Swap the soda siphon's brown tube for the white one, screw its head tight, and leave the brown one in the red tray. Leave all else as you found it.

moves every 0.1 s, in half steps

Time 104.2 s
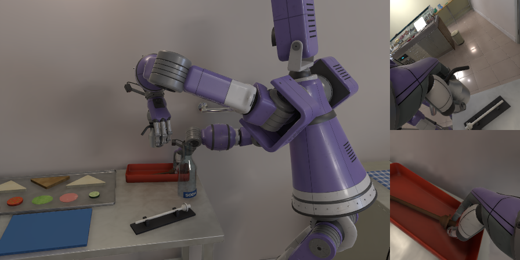C520 R481673600480597485474510596009t515530624i516563625m507545563r489543557e573619585 L470599512501600500460500592038t517481624i522426626m505429625r487433622e485535470

Rt500486500i499515500m500499507r501497507
Rm500499504r501498507
Rm500499508 Lt503456482i498527492
Rr500500503
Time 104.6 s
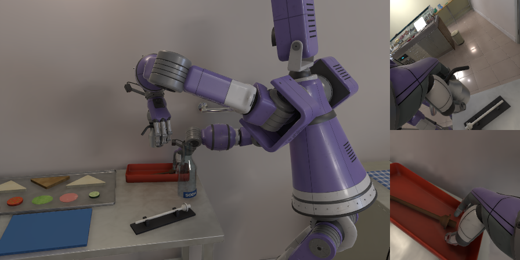C520 R481673600480597485474510596026t515518624i515576625m507544569r490540564e573619585 L470599512501600500460500592038t517481624i522426626m505429625r487433622e485535470

Rm499500505
hold
Rm500500501r500500501
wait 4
R501492502 Lt502457482
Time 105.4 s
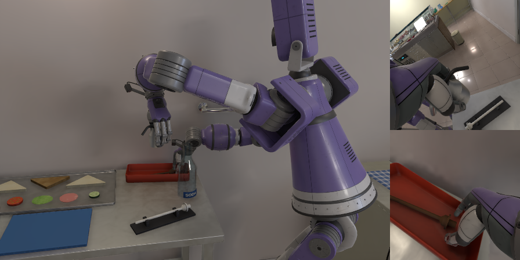C520 R481673600480597485474510596028t515517624i515577625m506543574r490540566e573619585 L470599512501600500460500592038t517481624i521426626m504428625r487433622e485535470

R505478503
R511462504
R518450503501502502500
R533440496502504506500
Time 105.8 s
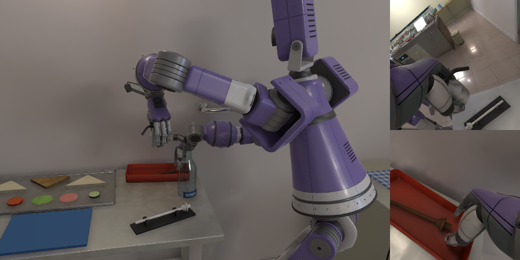C520 R483666600479597485474509596028t515517624i515577625m506543574r490540566e575619587 L470599512501600500460500592038t515480624i521426626m504428625r487433622e485535470

R547438481504504507500
R563448463505504512500e558528513
R574456445506504516500e568534506
R578468429507502518500e570538493
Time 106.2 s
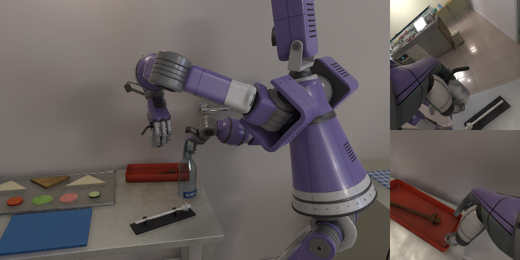C520 R495655594470595490476503597028t515517624i515577625m506543574r490540566e587625590 L470599512501600500460500592038t515480624i521426626m504428625r487433622e485535470

R577476417509500516500e564538483
R570486409509498516500e557534475
R564492402509496516500e552530469
R555500398509492516500e543526464
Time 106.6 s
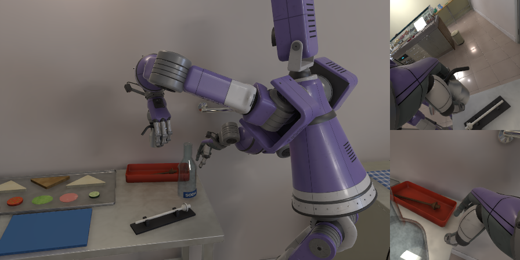C520 R509650576459591495475494597028t515517624i515577625m506543574r490540566e600632585 L470599512501600500460500592038t515480624i521426626m504428625r487433622e485535470

R547506395507490515500e535524460
R536512391509488514500e524520457
R523514391509486514500e511516454
R506522393508484509500e497512453
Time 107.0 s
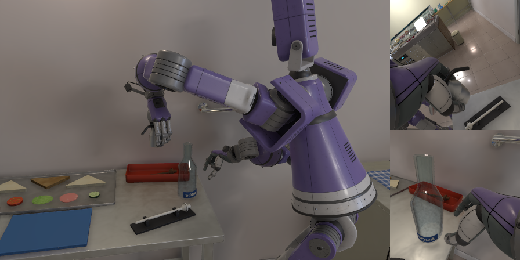C520 R516652556451587497470486594028t515517624i515577625m506543574r490540566e605636576 L470599512500600500460500592038t515480624i521426626m504428625r487433622e485535470

R487526398508482506500e483508452
R464530410510480502500e464502454
R447534422507480499500e454496458
R440534441505482496500e450492466
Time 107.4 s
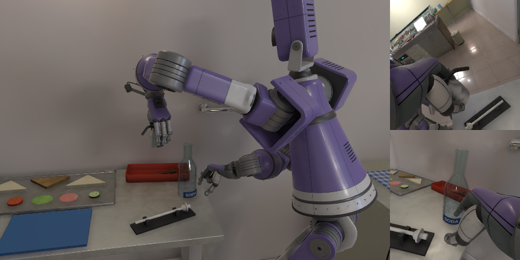C520 R510659534448585496457478588028t515517624i515577625m506543574r490540566e598637566 L470599512500600500460500592038t515480624i521426626m504428625r487433622e485535470

R446530461505486496500e452486483
R462526480502490496500e459486498
R475518492e471488506
R489510499e485494504
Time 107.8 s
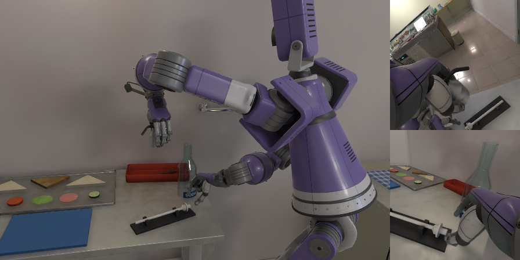C520 R501664528451587494450478584028t515517624i515577625m506543574r490540566e590635564 L470599512500600500460500592038t515480624i521426626m504428625r487433622e485535470

R497504500
hold
hold
R497508497t500503500i500497500
R495518494501498502500t500505500i500495500
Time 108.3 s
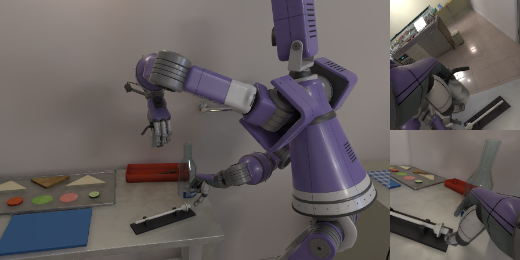C520 R501665528451587494450478584027t515518624i515576625m506543574r490540566e589634564 L470599512500600500460500592038t515480624i521426626m504428625r487433622e485535470

R491526489
R488528492t499504500i500495500
R488524495t500504500i500495500
R490520498i500495500
